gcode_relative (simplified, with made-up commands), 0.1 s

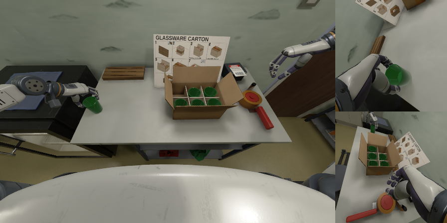R 498 -458 247, -21 12 -97, 51 86 0, 10, tips 15 34 124, 21 59 125, 4 59 125, -12 60 122, -28 62 109. L 491 419 80, 8 9 -99, -74 67 0, 64, tips 15 -6 125, 24 -86 126, 7 -85 125, -10 -41 65, -21 -39 58. Base. Head 0 57. Camera 120 0 556, 54 0 -84, 0 -100 0

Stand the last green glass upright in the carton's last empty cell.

T1 G91 G1 X0.0 Y0.0 Z0.0 A0.0 B0.0 C0.0 S10.1
T2 G91 G1 X0.1 Y0.2 Z3.7 A0.0 B0.0 C0.0 S48.2
T2 M100 (ring) 0.0 0.0 -1.1
